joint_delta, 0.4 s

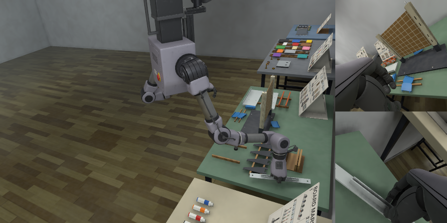R joints 11 11 67 -2 -83 115, 431 -403 36, 18 34 -92, -42 -82 -39, 4, tips 15 37 123, 21 57 125, 5 57 125, -12 42 58, -28 40 53. L joints -32 10 132 1 -48 1, 350 306 225, 26 10 -96, -96 12 -24, 25, tips 15 -27 124, 22 -67 125, 5 -66 125, -11 -40 66, -27 -38 59. Torso joints 572. Base. Camera -334 -1282 1095, 19 85 -49, 96 -27 -10

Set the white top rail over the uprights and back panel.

R479529566543507358496t503526488i499485493m500487493r500501499l500500499 L500499500500500499501t500500500i500499500m500500500r500500500l500500500 B500500500
